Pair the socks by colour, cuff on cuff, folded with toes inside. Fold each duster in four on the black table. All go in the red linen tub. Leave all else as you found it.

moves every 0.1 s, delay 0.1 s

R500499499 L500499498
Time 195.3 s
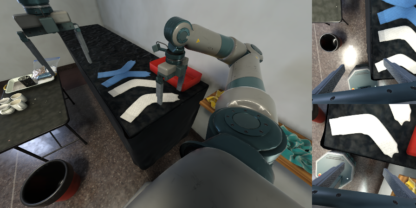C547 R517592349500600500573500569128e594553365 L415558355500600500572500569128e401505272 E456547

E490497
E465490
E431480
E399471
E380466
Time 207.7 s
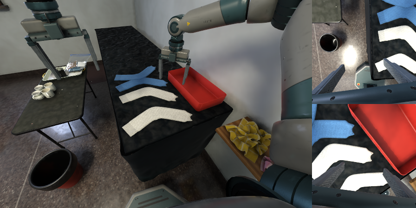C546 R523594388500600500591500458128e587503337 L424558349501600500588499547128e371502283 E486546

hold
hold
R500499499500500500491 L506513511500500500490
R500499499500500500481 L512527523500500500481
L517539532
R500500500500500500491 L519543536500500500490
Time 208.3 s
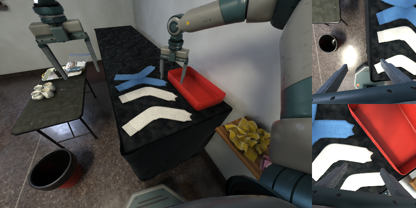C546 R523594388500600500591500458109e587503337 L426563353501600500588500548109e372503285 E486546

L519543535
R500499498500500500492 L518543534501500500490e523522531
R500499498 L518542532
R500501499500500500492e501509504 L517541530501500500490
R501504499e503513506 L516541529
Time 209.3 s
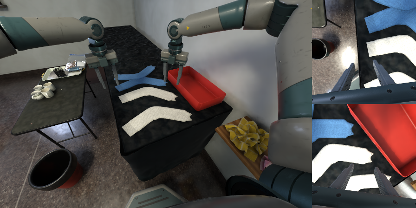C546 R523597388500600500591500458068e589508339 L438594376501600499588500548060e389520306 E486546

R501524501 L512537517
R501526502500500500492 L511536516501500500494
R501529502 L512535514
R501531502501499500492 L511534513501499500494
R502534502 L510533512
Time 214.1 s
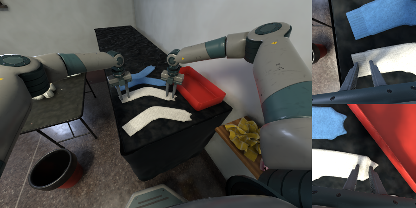C546 R524630393500600500591500458031e589531347 L448630389500600500588500548035e404543319 E486546

R497503500500500500495 L503502500500500500494
R497503500 L503502501
R497503500500500500495 L503502500500500500496
R497503500 L503502501
R497503500500500499494 L503502500500500500495
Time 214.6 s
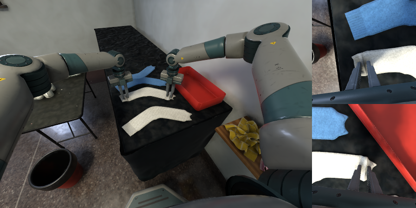C546 R523630394500600500591500458018e588531347 L449630390500600500588500548017e405543319 E486546

R497503500 L503502500
L503502500
R498503499500500500500
R498503500500500500497 L502502500500500500496
R497503500500500501497
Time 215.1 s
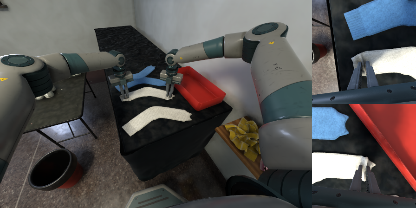C546 R523630394500600500591500458010e587531348 L449630390500600500588500548008e406544319 E486546

L501501499
hold
R498503499500500500497 L501501499500500499497
hold
R499503499500500500503 L500501499500500499505
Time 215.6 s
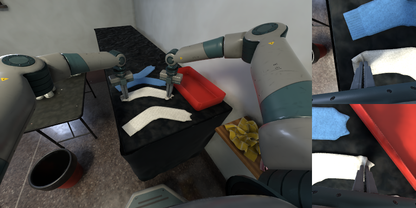C546 R522630394500600500591500458004e587531348 L450630390500600500588500548003e406544319 E486546

hold
R499503499500500500495 L501502499500500500495
hold
hold
hold
hold
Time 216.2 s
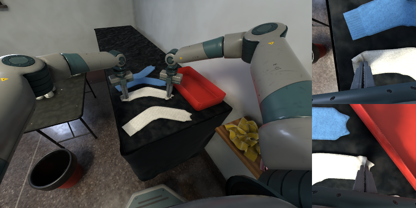C546 R522630394500600500591500458002e587531348 L450630390500600500588500548002e406544319 E486546

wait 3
R500488498 L501487498
R500474497 L501473498
R501461495 L502460496e500476497
R502455493 L502454493
R503457491e505476492 L504457491
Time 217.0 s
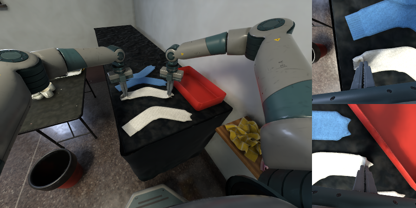C546 R522623393500600500591500458002e588528346 L450622389500600500588500548002e405540318 E486546

R504462491e504480493 L504462491
R504470491 L505470490
R505476489 L505477489
R505484488500498500500 L505484486500498500500
R506488487500496500500 L506489483500496500500
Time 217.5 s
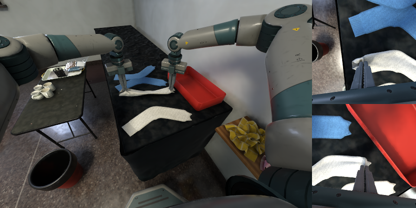C546 R524610390500600500591500458002e592520343 L452610386500600500588500548002e404531316 E486546

R506493485500494500500 L507493479500494500500
R507494484500493499500 L508494476500494500500
R507495481500493499500 L509495470500493500500
R508495480500493500500 L510495466500493500500
R509496477499493500500 L511496461500493500500e487488491
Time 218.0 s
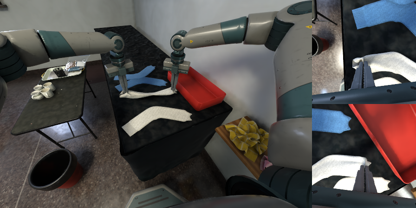C546 R527607384500600501594500466002e596519340 L455607378500600500584500555002e400527314 E486546

R509497476499493500500 L512496457499493499500e488487491
R510497474500493500500 L513497453499493499500
R510497473500493500500 L513498450499493499500
R511497471500493500500e517497490 L514498447499493500500
R511498472499493500500 L514499447499494500500
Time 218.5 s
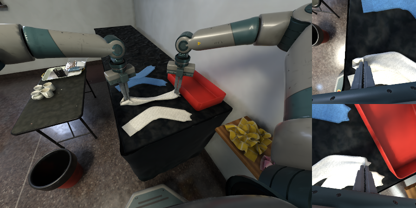C546 R530607376500600501596501474002e603518337 L460606363500600500579500562002e395521310 E486546

R508499478 L510499460
L506499476
R501499494500499499500
hold
L499500498500499500500
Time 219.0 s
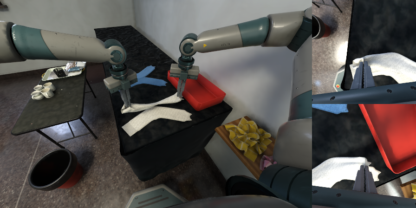C546 R533607369500600500598500479002e608517334 L463606350500600500575500566002e392518308 E486546

hold
hold
hold
hold
Re496496501
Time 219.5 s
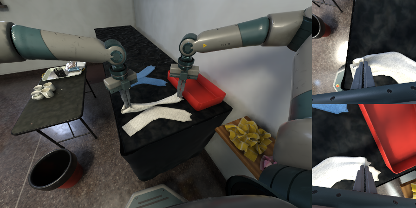C546 R533606369500600500598500479002e608517334 L463606349500600500575500566002e392518308 E486546

Re491486499
Re486474496
Re481466494
Re478462493
Re475461492
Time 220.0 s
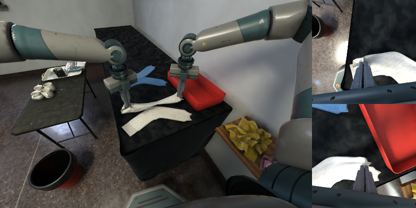C546 R533607369500600500598500480002e605511333 L463606349500600500575500566002e392518308 E486546

Re472462492
Re472465492
Re476473494
hold
hold
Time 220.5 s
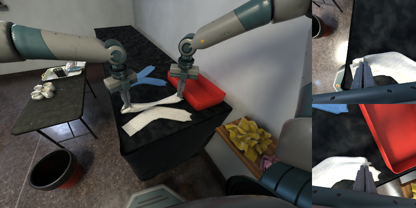C546 R533606369500600500598500479002e596496329 L463606349500600500575500566002e392518308 E486546

hold
hold
hold
R501503492e506506502 L501503493
R502507486e512512503 L503506487
R504510481e517518504 L504510482
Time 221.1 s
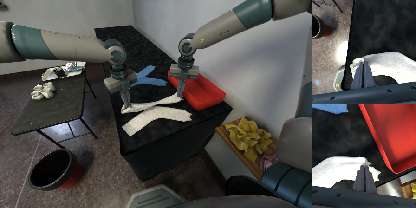C546 R533606369500600500598500479002e594494329 L463606349500600500575500566002e392518308 E486546

R504512480e520522505 L505512480
R504512481e520524505 L505513480
R504513481e520527506 L505513481
R504514483e519528506 L504514482
R503514484e518528506 L504514484
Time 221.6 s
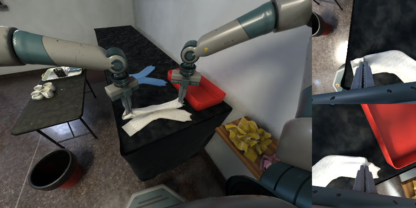C546 R535611362500600500598500479002e602502330 L465611342500600500575500566002e392519308 E486546

R503515485e516529506 L503515486
R502515486e516530506 L503515486
R503515487e514531506 L503516487
R502516488e514532506 L503516488
R502517488e513532506 L503517488
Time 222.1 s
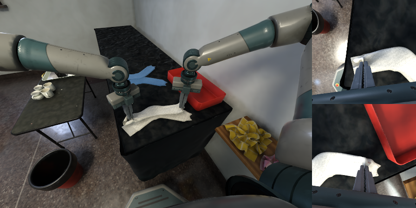C546 R536617356500600500598500479002e608513332 L467617337500600500575500566002e392522309 E486546

R502517489e513532505 L502517489
R502518490e511533505 L501518490
R502517491e510531504 L501517491
R501513494e505524504 L501513494
hold
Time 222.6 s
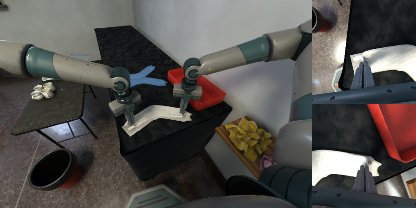C546 R537624353500600500598500480002e613525333 L468624333500600500575500566002e392525310 E486546

hold
hold
hold
R500503498 L500503497
R500507497 L500507496e502503502
R500509496 L500509496
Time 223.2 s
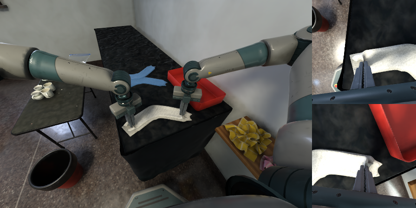C546 R537627352500600500598500479002e614528334 L468626333500600500575500566002e393526311 E486546

R500508496500500500510 L500508496500500500510
R501505496500500500506 L500505496500500500506
L499502496
R502501497500500500503 L498500497500500500506
R503501497500500500511 L498500497500500499512
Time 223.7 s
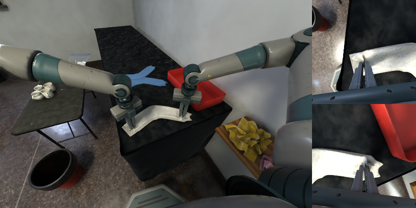C546 R537629351500600500598500479007e614530334 L468629332500600500575500566007e393527311 E486546

R503500498 L497500497
R503500498500500500507 L497500497500500500506
R504500498 L497500496
R504500498500500500506 L497500497500500500506
R504500499 L497500497
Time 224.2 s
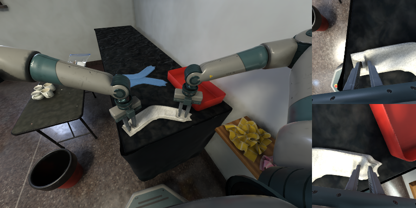C546 R538629351500600500598500480025e616530333 L467629331500600500575500566024e392528311 E486546

R503500499500500499507 L497500497500500500507
hold
R502500499 L497500498
hold
hold
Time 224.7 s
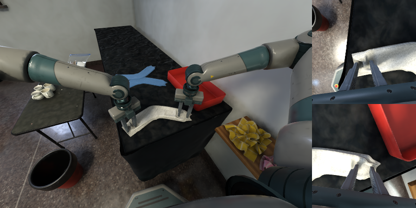C546 R539629351500600500598500480037e616530333 L467629330500600500575500566037e391528310 E486546

hold
hold
R501493499 L499493499
R501487499 L499486499
R500480499500500500500 L500480499
R499477499 L500477499
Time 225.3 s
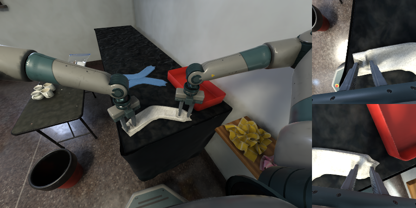C546 R540628350500600500598500480037e617530332 L466627330500600499575500566037e391527310 E486546

R499476499 L500476498
R499477500 L499477499
R500483499 L500483499
hold
R500495499 L500496499
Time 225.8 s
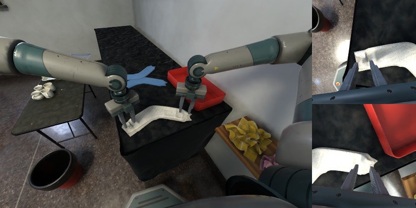C546 R540620351500600500598500480037e618527330 L466620330500600500575500566037e390522308 E486546

hold
hold
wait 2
R501499500 L501499499 B500502499
R503499501 L503499500 B500505498
R505499502e501499498 L505500501 B500508497
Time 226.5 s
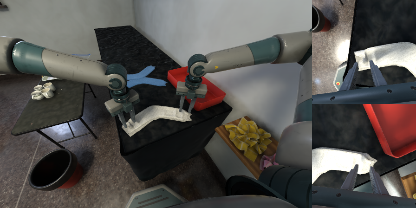C546 R540619351500600500598500480037e618526330 L466619330500600499575501566037e390521308 E486546

R506499503500499500500 L507500501501499500500e508499504 B499510497
R508499505 L509500502e510499505 B499512496
R510499506 L511499502501498500500e510498505 B499514495
R511499507500499500500 L512499503e512500506 B500515495
R511499507500498499500 L512499504 B500516495
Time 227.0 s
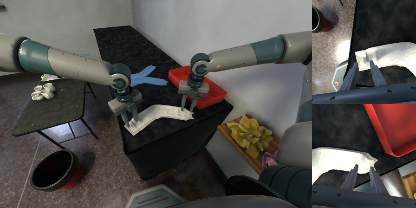C546 R543619353500600500598500480037e621526329 L470619331500600500574500567037e393521309 E486546

R511499507 L513499504500499500500 B500516494
R512499507500498500500 L513499504500498500500 B499515494
R512498507 L513499503 B499515495
R512499506 L513499503 B499514495
R509499506501499500500 L511499502500499499500 B500512495
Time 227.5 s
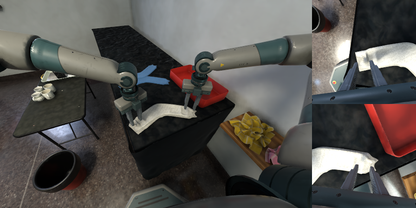C546 R548619356499600500598500483037e624527327 L475618333499600500573500569037e399520312 E486546

R508499505 L509500502 B500510497
R507499504500499499500 L508499502 B500508498
R505499503500499499500 L505499501500499500500 B499506498
L503499500
hold
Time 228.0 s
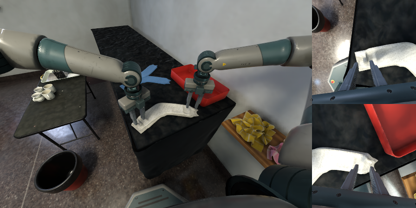C546 R551619358500600500599500484037e626528325 L478618334500600500572500569037e401521313 E486546

hold
hold
hold
hold
R505504498500500501503 L491495493
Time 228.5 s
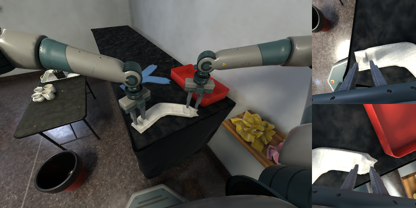C546 R551619358500600500599500484037e625528325 L479618334500600500572500570037e402521313 E486546

R511510497501499503505 L482490488501499499503
R515514496501499504500 L475487483
R515515495501499505500 L472485481502499498500
R511514496501499505500 L471485481502499498500
R508514497501499505500 L471485481
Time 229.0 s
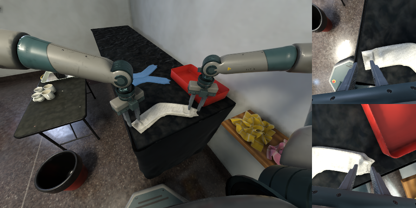C546 R555623357496600501599504485042e630532321 L471615329501600501571498570040e394519309 E486546

R504514498 L470485481501499499500
R502514499501500502503 L471485481501499499500
R501513499 L471485480502498499500e469490474
R500510499500500500500 L471485480502498498503e469491472
L471485480
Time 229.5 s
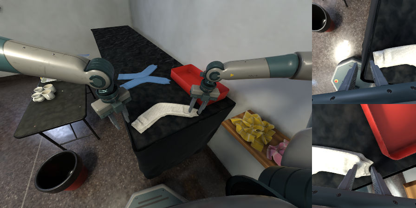C546 R557629357492600501599508486045e634536318 L460609322503600504570495572040e381515300 E486546

R499502499500500500493 L471485480501499499500
L470485481501499499500
R499502499500500500495 L472486482501499499500
R499501499 L479489486
R498501499500500500493
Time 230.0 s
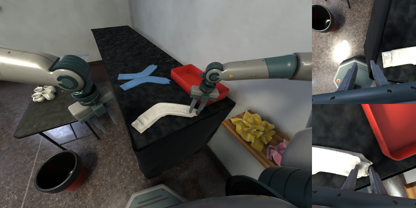C546 R557629357492600501599508486034e634537319 L450604316505600506568492572043e369513288 E486546

R497501499
R497501500500500500493
R495501500
R495501500500500499494
R495501500
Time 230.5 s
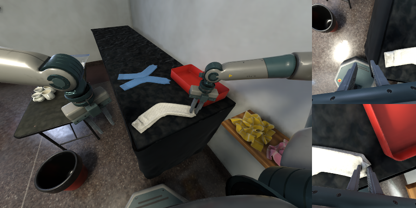C546 R555629357491600501599509486016e634537320 L447603314505600506568492573043e366512285 E486546

R495501500500500499495
R494501500
R495501500500500500496
R495502500
R496502499
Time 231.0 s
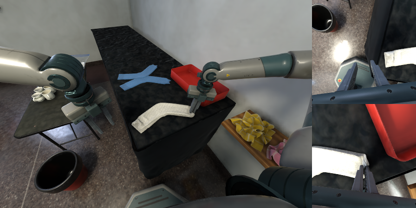C546 R554629358492600501599508486006e632536321 L447603314505600506568492573043e366512285 E486546

hold
R497502499
R497501499
hold
hold
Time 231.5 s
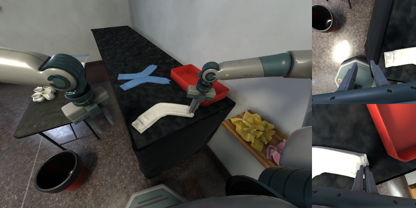C546 R553629358492600501599508486005e631536322 L447603315505600506568492573043e366512285 E486546

hold
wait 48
R497493499500499497500
R496484499499498494500
R492476500499498492500
R489472500499497491500
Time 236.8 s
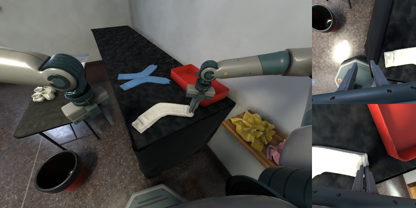C546 R552627358495600501599505487005e630535323 L447603314505600506568492573043e366512285 E486546

R486473499499497490500
R483475499499497490500
R479477499499497490500
R476479499499497490500
R473481499499497490500
